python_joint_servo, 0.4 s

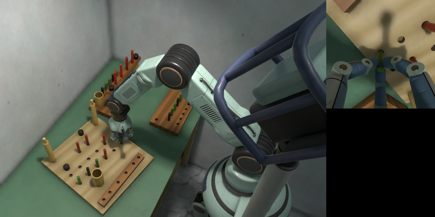R joints 1 42 102 0 31 -15, 498 -9 77, 0 0 -100, 97 24 0, 7, tips 0 -12 146, 10 5 146, -10 6 146. Torso joints 308. Camera 98 601 1207, 21 -58 -78, -90 -42 7
arm.servo_j([0.018, 0.727, 1.779, 0.004, 0.542, -0.264])
arm.gripper.move(0.007)
arm.move_thumb(0.000, -0.012, 0.146)
arm.move_index(0.010, 0.005, 0.146)
arm.move_middle(-0.010, 0.006, 0.146)
torso.move(0.308)

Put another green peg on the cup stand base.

arm.servo_j([0.020, 0.695, 1.787, 0.004, 0.565, -0.265])
arm.gripper.move(0.000)
arm.move_thumb(0.000, 0.003, 0.137)
arm.move_index(-0.008, -0.005, 0.134)
arm.move_middle(0.008, -0.004, 0.134)
